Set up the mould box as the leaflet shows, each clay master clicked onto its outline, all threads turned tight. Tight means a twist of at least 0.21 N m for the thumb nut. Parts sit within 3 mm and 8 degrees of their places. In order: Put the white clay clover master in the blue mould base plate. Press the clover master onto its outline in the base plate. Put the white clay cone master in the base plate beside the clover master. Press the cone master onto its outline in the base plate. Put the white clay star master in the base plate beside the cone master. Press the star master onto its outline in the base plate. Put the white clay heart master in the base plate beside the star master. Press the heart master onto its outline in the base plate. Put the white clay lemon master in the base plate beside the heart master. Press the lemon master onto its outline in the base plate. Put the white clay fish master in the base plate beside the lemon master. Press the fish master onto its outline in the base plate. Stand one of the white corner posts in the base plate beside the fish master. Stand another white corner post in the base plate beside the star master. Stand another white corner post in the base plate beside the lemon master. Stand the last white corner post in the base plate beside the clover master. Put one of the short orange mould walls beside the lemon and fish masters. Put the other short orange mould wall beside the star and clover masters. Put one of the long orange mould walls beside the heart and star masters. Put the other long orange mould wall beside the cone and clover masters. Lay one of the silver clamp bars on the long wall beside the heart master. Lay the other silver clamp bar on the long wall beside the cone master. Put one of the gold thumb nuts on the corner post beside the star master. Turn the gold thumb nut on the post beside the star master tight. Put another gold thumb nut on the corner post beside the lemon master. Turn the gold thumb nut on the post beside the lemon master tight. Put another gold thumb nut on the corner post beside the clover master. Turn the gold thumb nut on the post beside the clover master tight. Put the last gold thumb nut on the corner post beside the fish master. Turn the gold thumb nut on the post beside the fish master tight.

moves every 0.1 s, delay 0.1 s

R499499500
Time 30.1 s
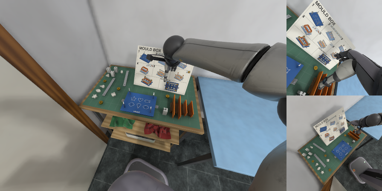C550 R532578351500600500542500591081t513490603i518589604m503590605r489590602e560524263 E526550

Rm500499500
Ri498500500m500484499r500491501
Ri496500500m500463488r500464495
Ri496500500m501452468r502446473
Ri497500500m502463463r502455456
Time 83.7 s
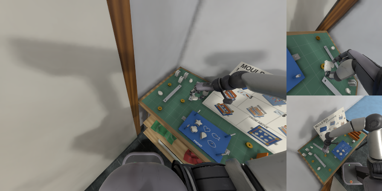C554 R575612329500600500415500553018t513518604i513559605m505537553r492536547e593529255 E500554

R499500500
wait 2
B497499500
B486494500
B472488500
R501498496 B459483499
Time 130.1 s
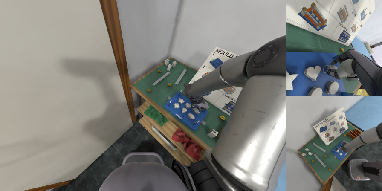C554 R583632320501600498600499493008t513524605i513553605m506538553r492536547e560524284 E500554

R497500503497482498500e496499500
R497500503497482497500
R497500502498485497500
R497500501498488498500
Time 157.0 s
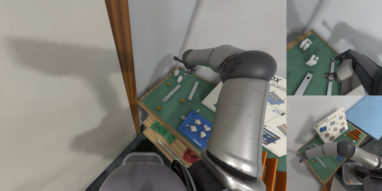C554 R575615380500600499576501565026t513513605i513566606m505537563r492534555e561542296 E500554

R494526520501485500500
R497520509
R498512503
R498507500
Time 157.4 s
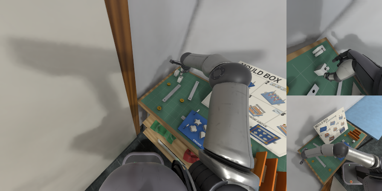C554 R573622387500600499564501577026t513513605i513566606m505537563r492534555e561548299 E500554

R499504499
R499502499
R499501499
hold
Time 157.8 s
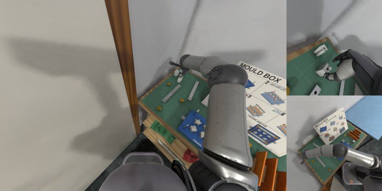C554 R573624387500600500564500577026t513513605i513566606m505537563r492534555e561550300 E500554

hold
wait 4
R500498498
hold
hold
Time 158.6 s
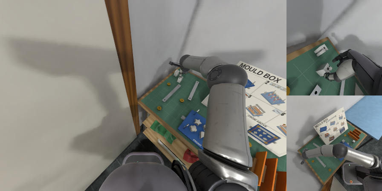C554 R573624387500600500564500577026t513513605i513566606m505537563r492534555e561550300 E500554

hold
hold
R499506499
R499512498t500505500i500494500
R499515498t500506500
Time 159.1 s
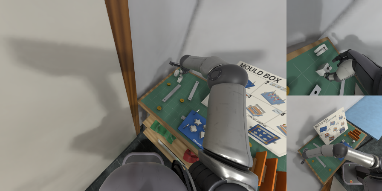C554 R573626387500600500564500577025t513513605i513565606m505537563r492534555e561550300 E500554

R500513498501500499500i500493500
R499509498t500505500i500492500
Rt500505500i500493500
R499501499t500505500i500492500
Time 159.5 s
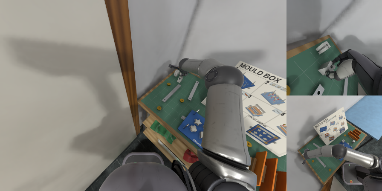C554 R573630387500600500564500577014t513520605i513556606m505537563r492534555e560552300 E500554

Rt500501499i500496499
Rt500507498i501491497m500500499
Rt501514496i503485495m500500497r500500498
Rt501519495i503482494
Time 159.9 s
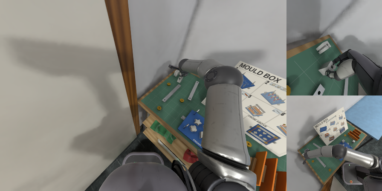C554 R573630387500600500564499577012t513520604i513553605m505537562r492534555e560552301 E500554

Ri503483494m500500497r500500498
R499497499t502518495m500500497r500500498
R499487499i503483494r500500498
R499474499m500500497r500500498
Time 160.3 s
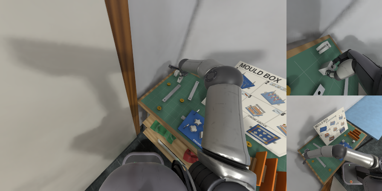C554 R573629387501600500564499577011t512521604i514553606m505537558r492534552e560551300 E500554

R499456497500502500500
R499443493500506500500m500500497r500500498
R498441483500515500500e499464485
R498446473500525500500
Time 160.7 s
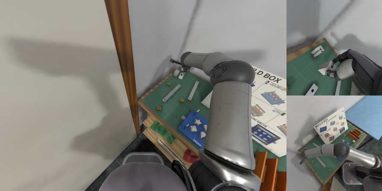C554 R573615385500600501568499573011t512521604i515553606m505537555r492534550e561543297 E500554

R498462464500534500500m500501498r500501498
R499477460500540500500
R499489458500543500500
R499495457500544499500
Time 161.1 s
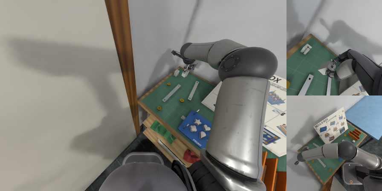C554 R573605374500600501591500542011t513521604i515553606m505538553r492535548e556533293 E500554

R499498456499544499500r500501499e486490497
R499499456499544499500e490493497
R498500456499544500500
R499499456500544500500
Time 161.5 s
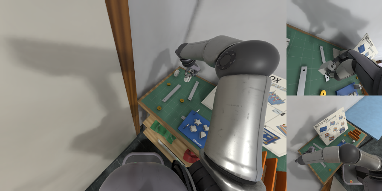C554 R573605361500600500600500496011t512521604i515553606m505538553r492536547e552530292 E500554

R498499456500543500500
R498499457500542500500
R498499461499539500500
R499499466499534500500e505497497
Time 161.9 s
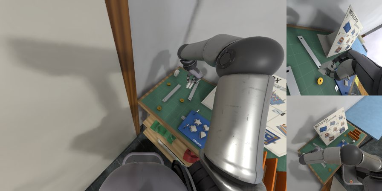C554 R573605347500600501588500452011t512521604i515553606m505538553r492536547e551528290 E500554

R499499474499526499500e506498497
R499499481499519499500e505498497
R499499488
R499499494500506500500
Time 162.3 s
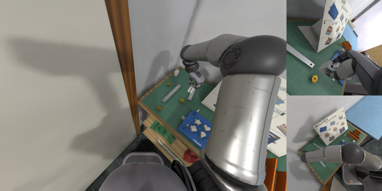C554 R573605341501600500573499432011t512521604i515553606m505538553r492536547e552527289 E500554

R499499497
hold
hold
B499500500
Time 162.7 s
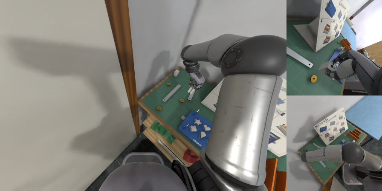C554 R573605340501600500572499430011t512521604i515553606m505538553r492536547e553527289 E500554

B491498500
B476494500
B461490500
B452488500
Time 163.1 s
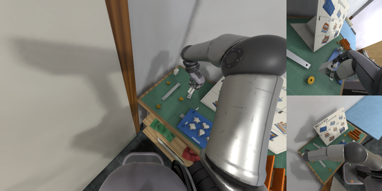C554 R574605339501600499572499430011t513521604i515553606m505538553r492536547e553527287 E500554

B450488500
B456489500
B469492500
B485497500
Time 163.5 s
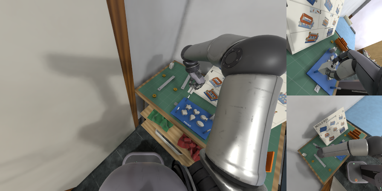C554 R573605341501600500572500430011t512521604i515553606m505538553r492536547e552528291 E500554

hold
hold
hold
R500499498
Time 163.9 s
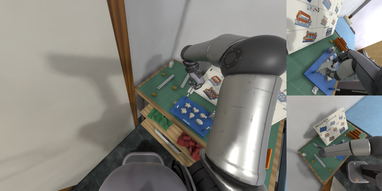C554 R573605340501600500572499431011t513521604i515553606m505538553r492536547e553527289 E500554

hold
hold
hold
R498500500499503500500
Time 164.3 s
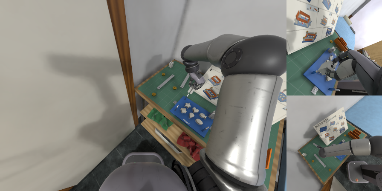C554 R573605340501600500572499430011t512521604i515553606m505538553r492536547e553527289 E500554

R497501500498505501500
R498504500
R498505499499503500500
R499505499
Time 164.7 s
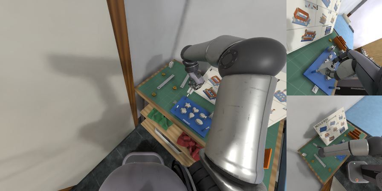C554 R573606340500600498569499427011t513521604i515553606m505538553r492536547e553529291 E500554

hold
R499502499
hold
hold
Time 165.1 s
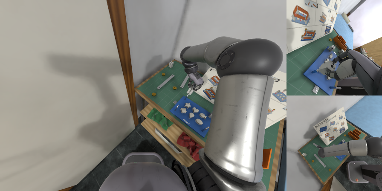C554 R573608340500600498568498427011t513521604i515553606m505538553r492536547e552530291 E500554

hold
hold
hold
hold
R499500500
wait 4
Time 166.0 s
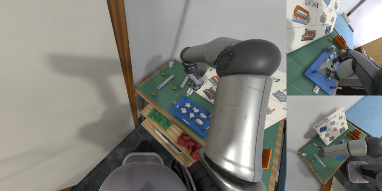C554 R573608340500600498568498427011t512521604i515553606m505538553r492536547e552530291 E500554

R499500499
R499502500500501501500
R499506500
R499511500
R499517499
R499522499
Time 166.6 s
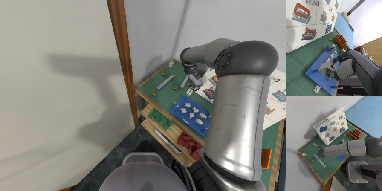C554 R573610340499600498568499427011t512521604i515553606m505538553r492536547e553532293 E500554

R498526499
R499528500
R499529500e502516509
R499529500e502516509
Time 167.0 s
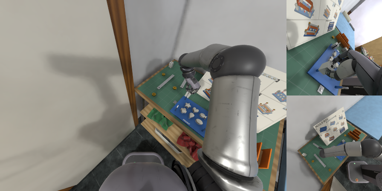C554 R573619340500600498568499426011t513521604i515553606m505538553r492536547e552536295 E500554

R499524500e502514507
R498518500e501511506
R499510500
R499505500
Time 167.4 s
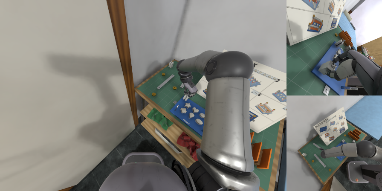C554 R573626341500600498568499426011t512522604i515553606m505538553r492536547e553540298 E500554

hold
hold
hold
Rt502516495
Rt501511497i500489496m500499502r500499501
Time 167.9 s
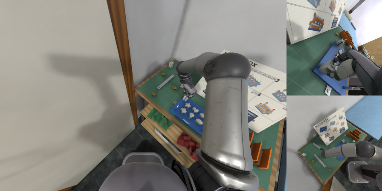C554 R573627341499600498568499426011t512522604i515553606m505538553r492536547e553540298 E500554

Rt501500500i499502499m500500505r500498505
Rt500493500i498510499m500498507r500499506
Rt500492501i499511500m500500504r500500506
Rt500492500i499510500m500500503r500500504
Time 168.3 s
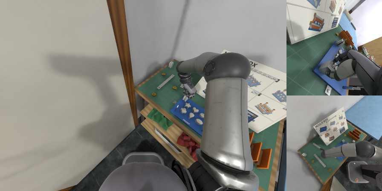C554 R573627341500600498568499426019t512517604i513561605m505536558r492535553e553540298 E500554

Rt500496500i500505500m500500503r500499503
Rt500499500i500501500m500500504
Ri500499500m500500504
Rm500501505
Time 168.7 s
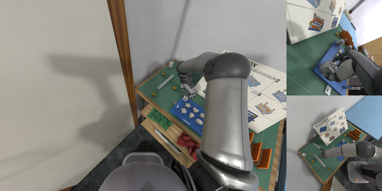C554 R573627341500600498568499426025t512514605i512565605m505536562r492534556e553540298 E500554

R499497500
R499488499
R499478499
R499468499501500500500m499500501
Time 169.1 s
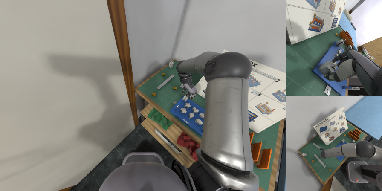C554 R573625341499600498568499426025t512514605i512565605m505537565r492534556e553539297 E500554

R499463499t500499500i500501500m500499498
R499467499502500500500
R499474499
R499484499m500500499
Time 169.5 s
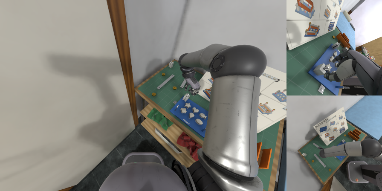C554 R573615341499600500568500427025t512513605i512566605m505536563r492534556e553533294 E500554

R499491499m500500499
hold
hold
hold
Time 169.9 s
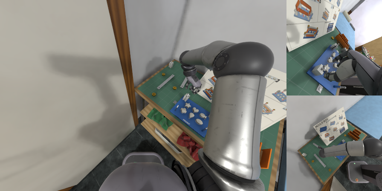C554 R573613341499600500568500426025t512513605i512566605m505536562r492534556e552532293 E500554

hold
B500501497
B501504490
B502507478
B503511467
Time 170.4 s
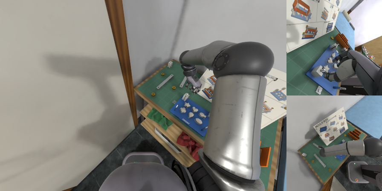C554 R573613341499600500568500426025t512513605i512566605m505536562r492534556e552532293 E500554

B504515456
B505519447
B506521438
B506523431
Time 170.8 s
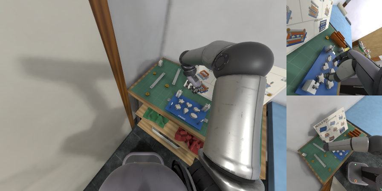C554 R573613341499600500568500426025t512513605i512566605m505536562r492534556e552532293 E500554

B507524426
B508526423
B508526421
B507526421
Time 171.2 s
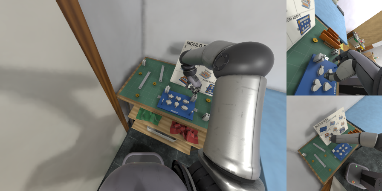C554 R573613341499600500568500426025t512513605i512566605m505536562r492534556e552532293 E500554

B507526423
B507525427
B507523433
B506520439
